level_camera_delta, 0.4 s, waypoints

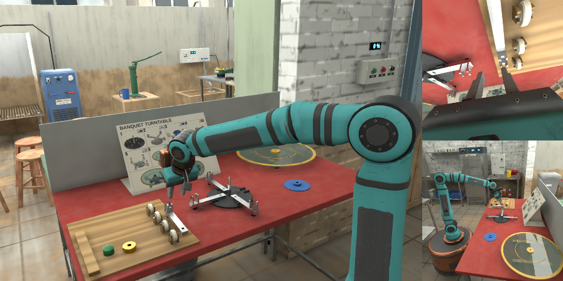R -134 525 1060, -22 89 39, -87 1 -50, 37. Camera 626, -1 30 95, 100 3 0

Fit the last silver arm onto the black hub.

R482510472498500500500
